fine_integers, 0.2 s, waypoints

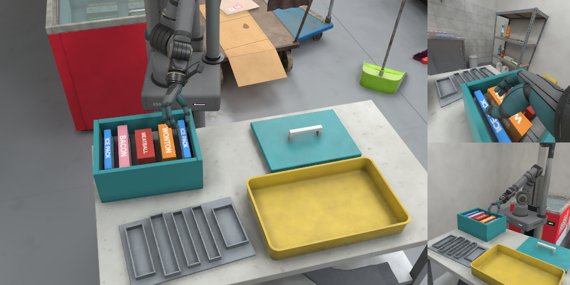R 445 72 175, 47 39 -79, 72 -69 9, 33, tips 13 16 105, 17 61 105, 4 62 105. Base. Camera 1433 187 1072, -71 -1 -71, -1 100 0
44543,7215,17492,-25771,-11383,-9307,3319,1253,1610,10457,1742,6148,10536,382,6230,10521,0,0,0

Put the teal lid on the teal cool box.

42375,16928,16958,-22445,-14489,-8531,2152,1357,2585,10317,1741,5463,10489,383,5876,10472,29,-36,1
